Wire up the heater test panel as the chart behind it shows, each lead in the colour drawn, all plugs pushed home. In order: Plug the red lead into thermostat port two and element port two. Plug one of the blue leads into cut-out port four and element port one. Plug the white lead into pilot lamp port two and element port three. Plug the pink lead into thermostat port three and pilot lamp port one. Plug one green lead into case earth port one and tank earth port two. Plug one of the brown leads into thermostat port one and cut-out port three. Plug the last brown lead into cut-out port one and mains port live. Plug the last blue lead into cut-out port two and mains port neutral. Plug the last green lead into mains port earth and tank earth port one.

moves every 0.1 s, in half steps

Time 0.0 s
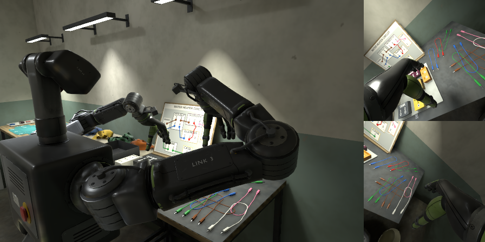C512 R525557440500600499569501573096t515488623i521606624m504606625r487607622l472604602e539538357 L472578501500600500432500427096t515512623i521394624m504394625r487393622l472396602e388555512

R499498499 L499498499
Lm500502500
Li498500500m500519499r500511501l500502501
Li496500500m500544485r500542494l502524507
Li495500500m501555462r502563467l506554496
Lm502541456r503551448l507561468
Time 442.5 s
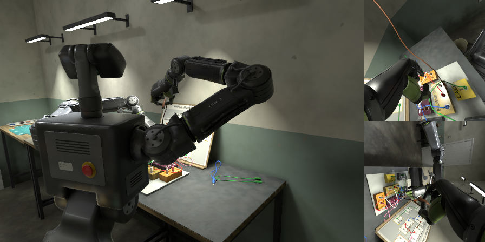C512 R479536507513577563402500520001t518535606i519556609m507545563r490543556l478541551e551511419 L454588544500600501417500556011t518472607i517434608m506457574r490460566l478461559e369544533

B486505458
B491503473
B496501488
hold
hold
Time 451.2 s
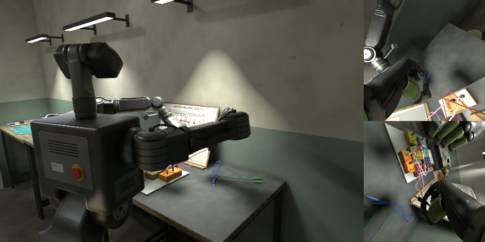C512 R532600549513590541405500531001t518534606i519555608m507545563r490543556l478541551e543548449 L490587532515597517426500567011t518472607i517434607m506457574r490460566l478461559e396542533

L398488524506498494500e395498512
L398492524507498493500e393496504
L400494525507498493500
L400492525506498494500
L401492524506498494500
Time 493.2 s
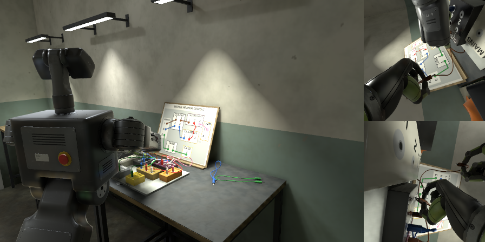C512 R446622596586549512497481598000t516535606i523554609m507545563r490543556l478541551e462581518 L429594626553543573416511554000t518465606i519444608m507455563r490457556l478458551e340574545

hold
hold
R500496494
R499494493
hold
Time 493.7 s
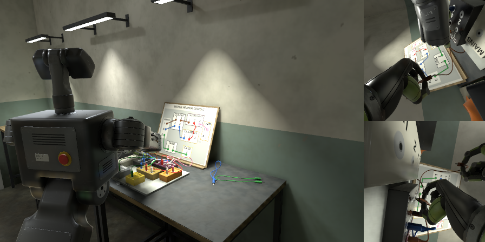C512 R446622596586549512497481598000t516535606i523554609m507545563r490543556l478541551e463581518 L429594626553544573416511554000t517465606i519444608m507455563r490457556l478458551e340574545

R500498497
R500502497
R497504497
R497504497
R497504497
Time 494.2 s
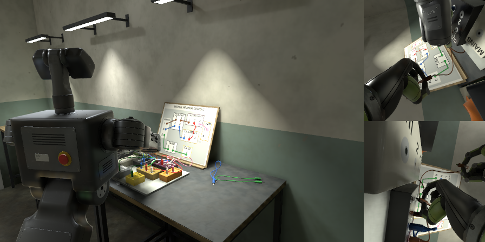C512 R445623596587549512497481598000t516535606i523554609m507545563r490543556l478541551e462582518 L429594626553543573416511554000t517465606i519444608m507455563r490457556l478458551e340574545

Re493512496
hold
hold
hold
hold
hold
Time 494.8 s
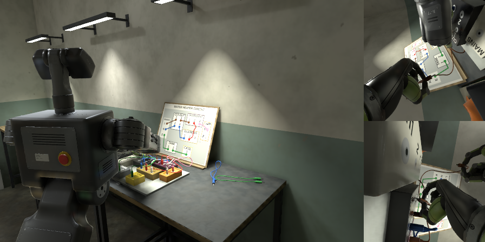C512 R445623596586549512497481598000t515535606i523554609m507545563r490543556l478541551e462583517 L429594626553544573416511554000t517465606i519444608m507455563r490457556l478458551e340574545

Rt503509496
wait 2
R496500496
R491498494
R489498494
R487498496
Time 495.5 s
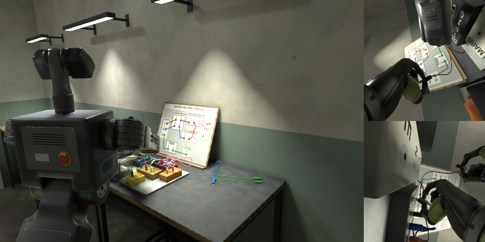C512 R444622596587549512497481598000t515535607i523554609m507545563r490543556l478541551e461583517 L429594626553544573416511554000t517465606i519444608m507455563r490457556l478458551e340574545

R487500496
R486502494
R486502494
R487502496
R490504496
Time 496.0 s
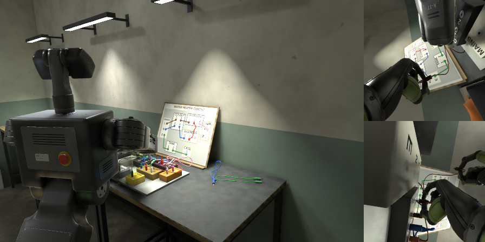C512 R441623596587549512497481598000t515534607i523554609m507545563r490543556l478541551e458583517 L429594626553544573416511554000t517465606i519444608m507455563r490457556l478458551e340574545

hold
R499502496
R499504496
R499504496
R500504497
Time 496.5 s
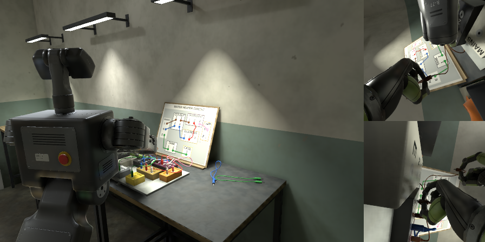C512 R440624595587549512497481598001t515534607i523555609m507545563r490543556l478541551e457583517 L429594626553544573416511554000t517465606i519444608m507455563r490457556l478458551e340574545

Ri498489491
hold
hold
hold
hold
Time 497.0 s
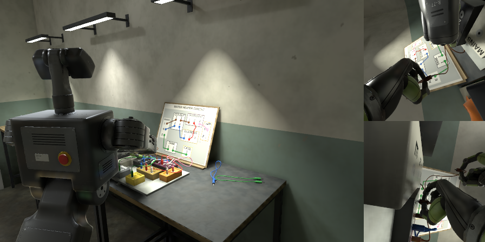C512 R440624595586549512497481598001t515534607i522555609m507545563r490543556l478541551e457584517 L429594626553544573416511554000t517465606i519444608m507455563r490457556l478458551e340574545

hold
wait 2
Rt502506498i499493496
Rt500501500i500499500
Rt500498500i500502500
Rt500496500i501504500
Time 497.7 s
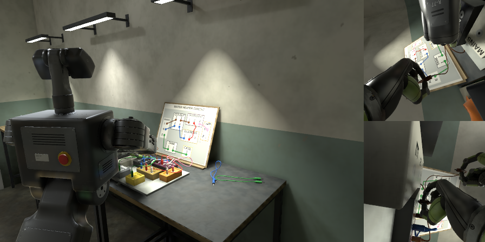C512 R440624595586549512497481598003t514533607i522556609m507545563r490543556l478541551e457584517 L429594626553544573416511554000t517465606i519444608m507455563r490457556l478458551e340574545

Rt501492500i500510499m500499502r500499502l500499501
Rt502495499i498509499m500499506r500500504l500499503
Rt502500499i496505499m500498507r500499503
Rt502503500i497501500m500499507r500498506l501499505
Rt501502500i498499500m500500505
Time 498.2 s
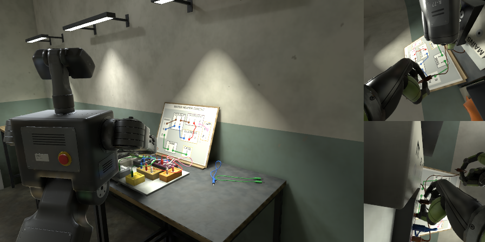C512 R440624595586549512497481598009t517529607i519564608m507543571r490541562l478540556e457584517 L429594626553544573416511554000t517465606i519444608m507455563r490457556l478458551e340574545

Rt501501500m500500504r500500504
Rr500500502l500500502
Rr500500502
Rl500500502
R501496499499500504500
R501494499497500506500r500500501
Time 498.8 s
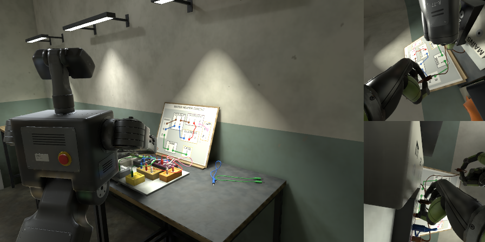C512 R440624595586550512497481598008t517530606i518564608m507543574r490540566l478539559e458584517 L429594626553544573416511554000t517465606i519444608m507455563r490457556l478458551e340574545

R503494497497498506500
R503496497497498506500
R503496497497500506500
R501494499496500504500
R501494499496498504500
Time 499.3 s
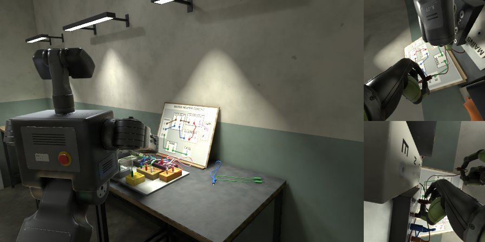C512 R441624596583554511497485599008t517530606i518564608m507543574r490540566l478539559e460583517 L429594626553544573416511554000t517465606i519444608m507455563r490457556l478458551e340574545

R503496497497498506500
R504496499497500506500
R504494499497500506500
R501494499497500506500
R500496497497500506500
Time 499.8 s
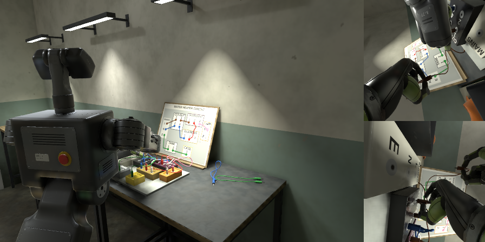C512 R441623596580559510497488599008t517530606i518564608m507543574r490540566l478539559e462582518 L429594626553544573416511554000t517465606i519444608m507455563r490457556l478458551e340574545

hold
hold
Rt500505500i500495500
R503498497
Ri500495500
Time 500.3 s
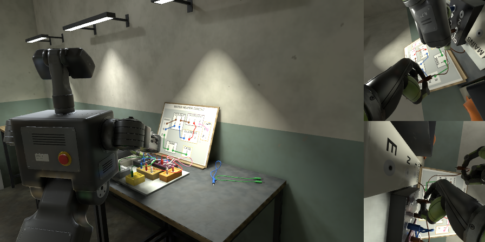C512 R441623596580560509497489599003t517533607i518560608m507543574r490540566l478539559e462582518 L429594626553544573416511554000t517465606i519444608m507455563r490457556l478458551e340574545

Rt500498500i501495500 Lt502491497
Ri501495500
Ri501495500
Rt500502499i500499499
Rt501508497i501496497m500500498r500500497l501500498
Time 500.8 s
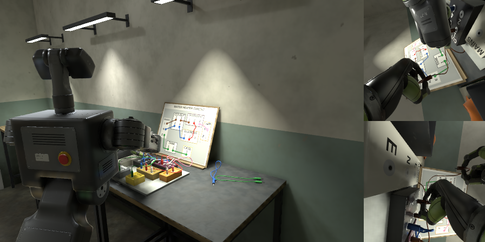C512 R441623596580560509497488599002t517532606i519555608m507543574r490540566l478539559e462582518 L429595626553544573416511554000t518465606i519444608m507455563r490457556l478458551e340574545

Rt501510496i501495496m500500497
Rt501508496i501494496m500500497r500500497l501500497
Rt501509496i501492496m500500497r500500497
Rm500500497r500500497l501500498
Rt502510495i502490495m500500497r500500497l500500498
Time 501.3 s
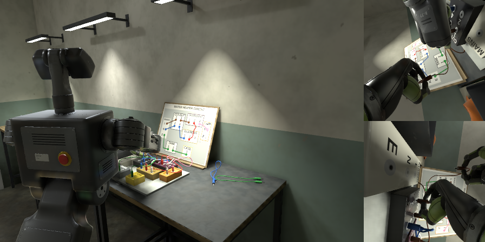C512 R441623596580560509497489599000t517534606i519555608m507543569r490540561l479540555e462582517 L429594626553543573416511554000t518465606i519444608m507455563r490457556l478458551e340574545

Rt502511494i502489494m500500497r500500497l500500498
Rt502512494i502489493m500500497l500500498
Rt501510495i500490494m500500497r500501497l500501498
Rt501509496i500491495m500500497l500501498
Rt502510495i502490494m500501498
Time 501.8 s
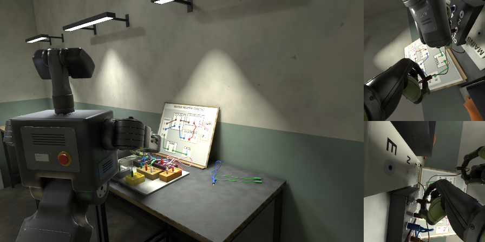C512 R441623596580560509497489599000t517534607i519555608m507543564r490541557l479541552e462582518 L429594626553543573416511554000t518465606i519444608m507455563r490457556l478458551e340574545

Rt501509495i500491494m500501498r499501499l500501499
Rt502512494i502489493m500502499
R503498497t503519488i504483487m500501500r500502500
R503500497t504527480i505476479
R503504494t503524483i502478481r500501499
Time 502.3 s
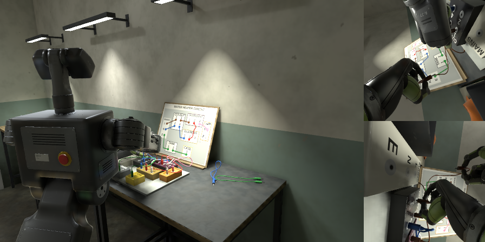C512 R441623595580560509497489599001t517535606i519555609m507545563r490543557l478541552e462582517 L429594626553543573416511554000t518465606i519444608m507455563r490457556l478458551e340574545

R503504494t504522485i504479483m500500499l500501499
R503508497t504524484i505477481
R503512497t505526481i506475478
R503516497
R504520496
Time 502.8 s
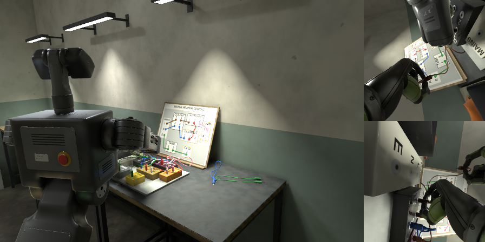C512 R441624595580560509497488599000t517535606i518556609m507545562r490543556l478542551e462583517 L429594626553543573416511554000t518465606i519444608m507455563r490457556l478458551e341574545

R503520497
R503520497
R503522497
R501520496
R503520497
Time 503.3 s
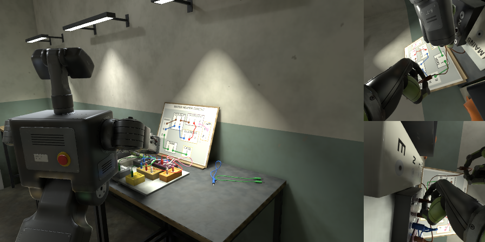C512 R441625595580559510497487599000t516536605i518556609m507545562r490543556l478542551e461583517 L429594626553543573416511554000t518465606i519444608m507455563r490457556l478458551e341574545

R504520499
hold
hold
hold
R503512497t505524484i506475480
R503504497t504517490i504481487
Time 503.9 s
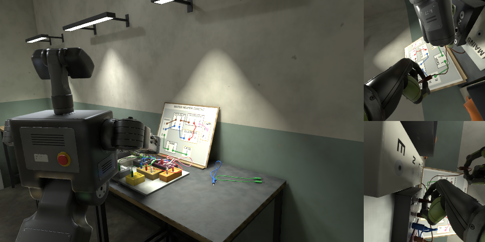C512 R441625595580560510497488599000t516536606i518556609m507545562r490543556l478542551e461583517 L429594626553543573416511554000t518465606i519444608m507455563r490457556l478458551e341574545

Rt501506497i501493496
R503504497t500499500i500501500
Rt500497500i500503500
Rt500495501i499505500
Rt501490500i499511499m500499505r500500503l500498503
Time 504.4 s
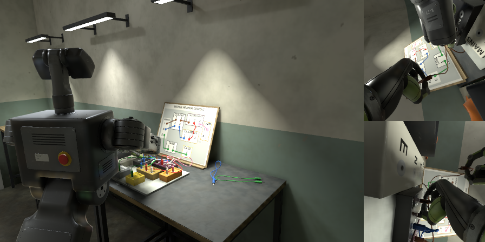C512 R441626595580560509497489599006t515531606i518560609m507545562r490543556l478542551e462584517 L429595626553544573416511554000t518465606i519444608m507455563r490457556l478458551e341574545

Rt501493500i499509499m500498507r500499504l501497505 Lt501491495i502509495
Rt502498500i500504499m500499508r500498507l501497505
Rm500500506r500499504l501499505
Ri500499500m500500505r500501503
Rr500500502l500500503
Rm499500502r500500502
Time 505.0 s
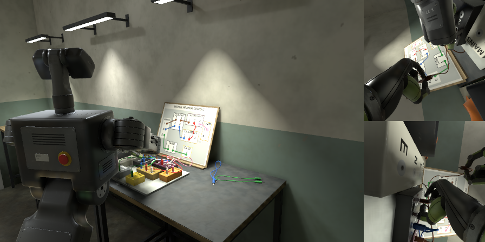C512 R441626595580560509497488599012t517528606i517566608m507543573r490541564l479539559e462584517 L429594626553543573416511554000t518465606i520444608m507455563r490457556l478458551e340574545

R500496497m499501502
R491486497r500499501
R482472496500498500500r500499501e489484509
R479454493500492497500e502476510
R483440492500486494500r500500501e517474508
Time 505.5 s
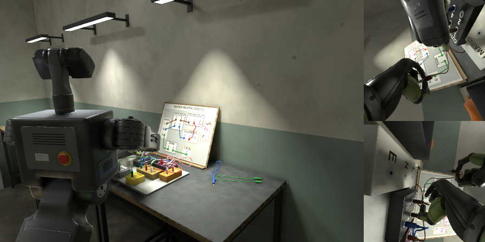C512 R437619594580558513493489599012t517528606i517567608m506544575r490540565l478539559e461580518 L429594626553544573416511554000t518465606i520444608m507455563r490457556l478458551e340574545

R497432492501478493500e542470505
R511430491501470493500
R520432491501468490500
R524436490503468489500
R530444490504468490500
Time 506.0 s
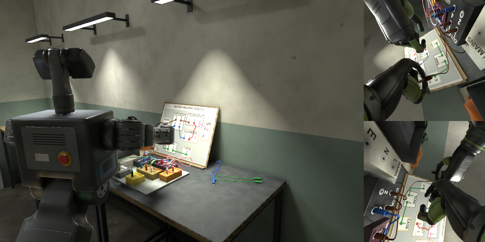C512 R440601594578550537464488593012t517528606i517567608m506544575r490540566l478539559e478572518 L429594626553543573417511554000t518465606i520444608m507455563r490457556l478458551e340574545

R538456487503468491500 L500500494
R545470483503470491500 L503506483494498503500
R548480483504474493500e577480461 L505516472490496507500
R539490485504480496500e559484466 L508526455485494510500
R528496488503486497500 L505540441479492513500
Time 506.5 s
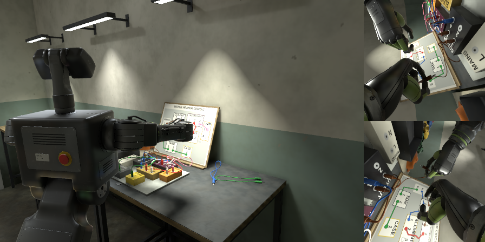C512 R451595591570544557442488581012t517528606i517567608m506544575r490540566l478539559e499566509 L430600619547553570414511550000t518465606i520444608m507455563r490457556l478458551e337574545

R513498493 L499550443480494511500
R503500497500498497500 L493558456487496507500
R499498499 L488558469493498501500e484520490
L486552478497500500500
L486540483
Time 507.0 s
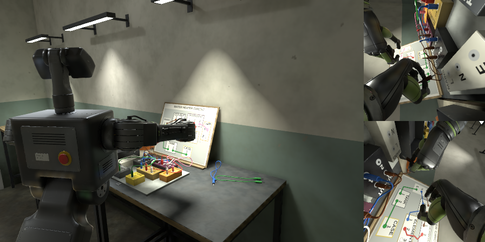C512 R452595591569543558440489579012t517528606i517567608m506544575r490540566l478539559e501566507 L428616609543561566412511546000t518465606i520444608m507455563r490457556l478458551e330576543

L490530487
L496514493
L499504496
hold
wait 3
L496502499
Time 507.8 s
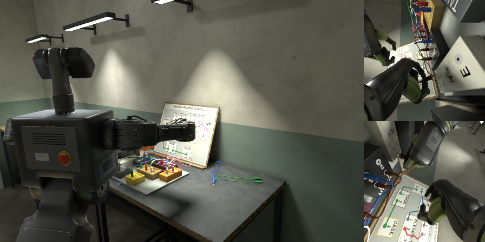C512 R452595591569543558440489579012t517528606i517567608m506544575r490540566l478539559e501566507 L427619608543561566412511547000t518465606i520444608m507455563r490457556l478458551e329579542

L490506499
L490504499
hold
hold
hold
L499502499
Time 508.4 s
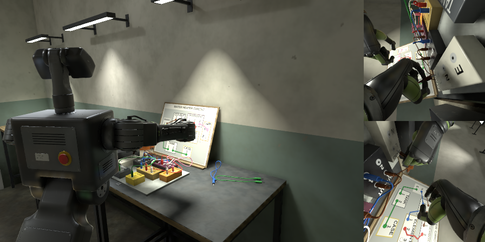C512 R452595591569543558440489579012t517528606i517567608m506544575r490540566l478539559e501566507 L425620609543561566412511547000t518465606i520444608m507455563r490457556l478458551e329580541

L497504497
L497506497t502491496i501510494
L499506499
L500506497
L500506497
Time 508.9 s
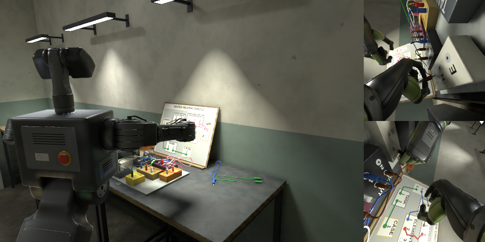C512 R452595591569543558440489579012t517528606i517567608m506544575r490540566l478539559e501566507 L425622609543561566412511547000t518465606i522445608m507455563r490457556l478458551e329582541

L500504497
L500502494
L499498493
L497496492
L496494490
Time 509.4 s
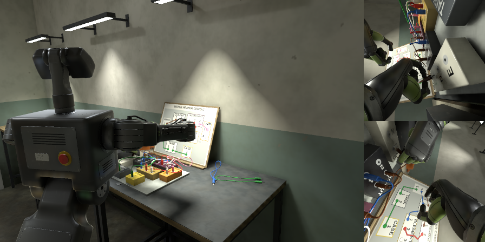C512 R452595591569543558440489579012t517528606i517567608m506544575r490540566l478539559e501566507 L424623608543561566412511547000t518465606i522444608m507455563r490457556l478458551e328582540

L493494487
L491492486
L491494483
L491494483t503491496
L493496485
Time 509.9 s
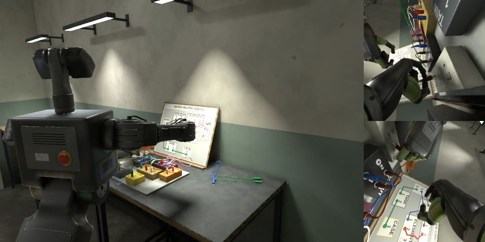C512 R452595591569543558440489579012t517528606i517567608m506544575r490540566l478539559e501566507 L422622604543561566412511547000t519465606i522445608m507455563r490457556l478458551e324581539

L497498489
L499502493
L499504499
L499504499
L500502497
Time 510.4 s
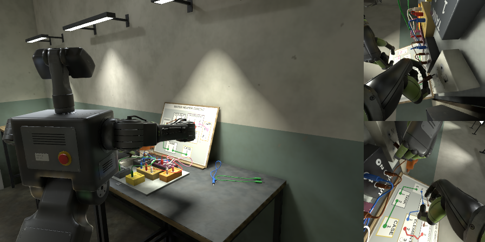C512 R452595591569543558440489579012t517528606i517567608m506544575r490540566l478539559e501566507 L422623603543561566412511547000t519465606i522445608m507455563r490457556l478458551e323581539

L500502497
hold
hold
L501498499
hold
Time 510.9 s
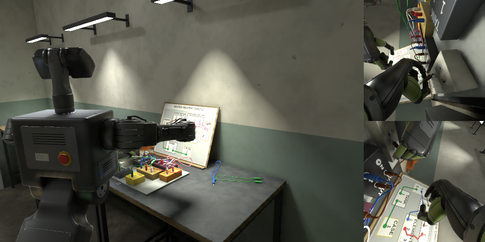C512 R452595591569543558440489579012t517528606i517567608m506544575r490540566l478539559e501566507 L422623603543561566412511547000t519465606i522445608m507455563r490457556l478458551e323582539

hold
hold
L500488497
L501480499e499484507
L506482506504500499500
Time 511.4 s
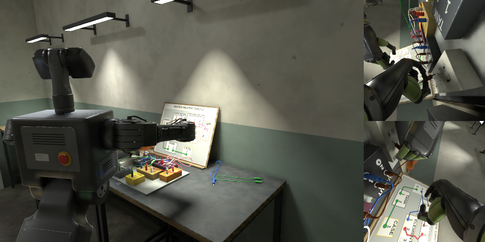C512 R452595591569543558440489579012t517528606i517567608m506544575r490540566l478539559e501566507 L422621603543561567412511547000t520465606i522445608m507455563r490457556l478458551e322580539

L510488513506500497500
L513492518508498494500
L514498520508498494500
L513500518508500494500
L511500517507500496500
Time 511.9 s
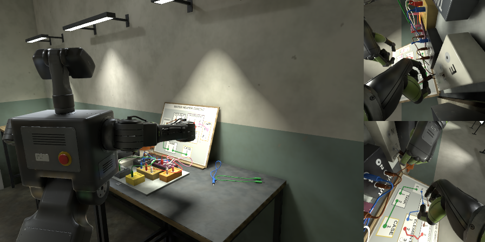C512 R452595591569543558440489579012t517528606i517567608m506544575r490540566l478539559e501566507 L425620609545554571413512547000t520465606i522445608m507455563r490457556l478458551e327584539

L509500508506498497500
hold
L500496497
hold
hold
L497496494
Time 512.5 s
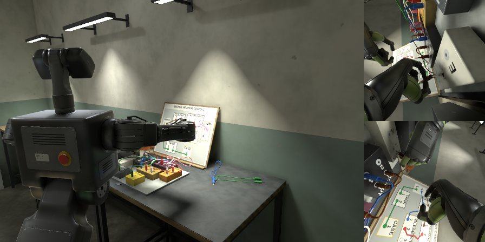C512 R452595591569543558440489579012t517528606i517567608m506544575r490540566l478539559e501566507 L426621610545552572412512546000t520465606i522445608m507455563r490457556l478458551e329585539

L496496490
L497498492
L497502494
L499504496
L497504494
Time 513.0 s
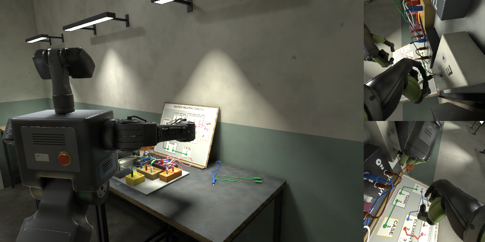C512 R452595591569543558440489579012t517528606i517567608m506544575r490540566l478539559e501566507 L425621609545552572412511546000t520465606i522445608m507455563r490457556l478458551e327586538

L497504494
L497502494
L499502493
hold
hold
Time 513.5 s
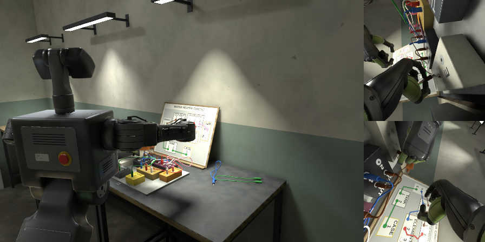C512 R452595591569543558440489579012t517528606i517567608m506544575r490540566l478539559e501566507 L425622608545552572412512546000t519465606i522445608m507455563r490457556l478458551e327586538

hold
hold
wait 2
L497498492
L494496489
L493494487
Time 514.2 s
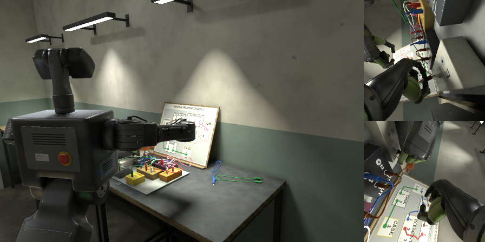C512 R452595591569543558440489579012t517528606i517567608m506544575r490540566l478539559e501566507 L424621607545552572412512546000t519465606i522445608m507455563r490457556l478458551e325586538

L493496485
L493496485
L493498485
L494500486
L494502486
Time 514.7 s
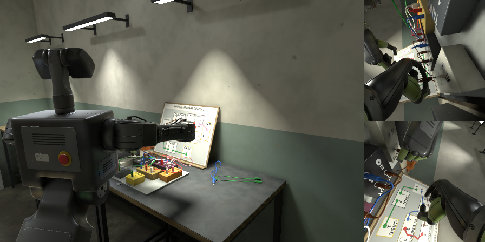C512 R452595591569543558440489579012t517528606i517567608m506544575r490540566l478539559e501566507 L423621604545552573412512546001t519466607i522444609m507455563r490457556l478458551e322585537

L496502490
L497502494
L499504496
L499506499e503498503
L499506499e503498503
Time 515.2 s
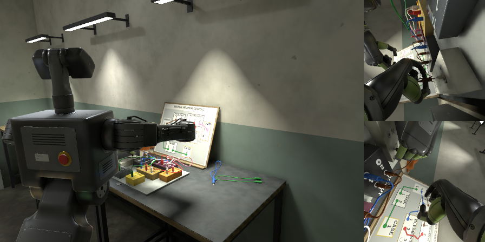C512 R452595591569543558440489579012t517528606i517567608m506544575r490540566l478539559e501566507 L422621603545552572412512546001t519466607i522444609m507455563r490457556l478458551e321584537

L499506499499500501500e506504500
Le504504499
hold
L501500499
hold
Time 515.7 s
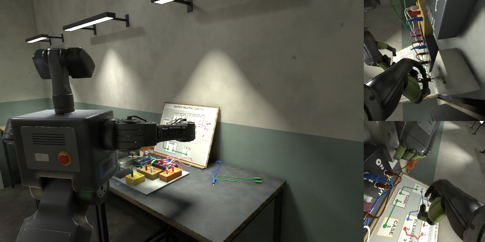C512 R452595591569543558440489579012t517528606i517567608m506544575r490540566l478539559e501566507 L422622603545553572412511546001t519466607i522444609m507455563r490457556l478458551e321584537

hold
hold
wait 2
L499502496t503488494i499512492
L497504494t504483490i500516488
L499506496t504482490
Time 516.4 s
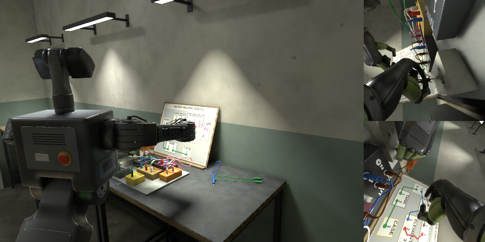C512 R452595591569543558440489579012t517528606i517567608m506544575r490540566l478539559e501566507 L422623603545553572412511546001t520466607i519444608m507455563r490457556l478458551e321584537

L503506497i503516489
L504506496i503516490
hold
hold
hold
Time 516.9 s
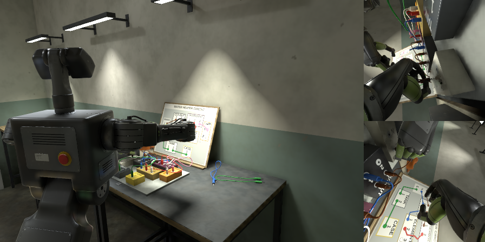C512 R452595591569543558440489579012t517528606i517567608m506544575r490540566l478539559e501566507 L422623603545553572412511546001t520465607i519444609m507455563r490457556l478458551e321585536

L499504496t503479487i504519486
L499506496t503473481i505524480
L499510496t503472479i506525479
L500516494
L500520494
